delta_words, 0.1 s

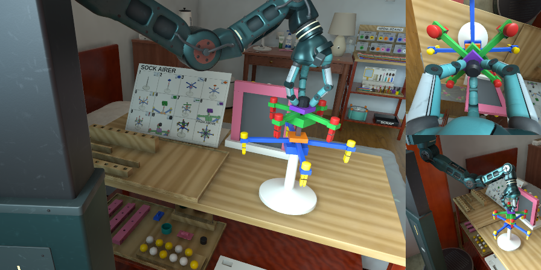R 271 249 778, -1 100 1, -79 -1 61, 34, tips 0 -25 152, 21 12 152, -22 13 152. Base. Camera 1340, 1 42 91, 100 -3 0

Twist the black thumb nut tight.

R near 1 ccw 29 open 3t500499500i501501500m498501500 B500500500
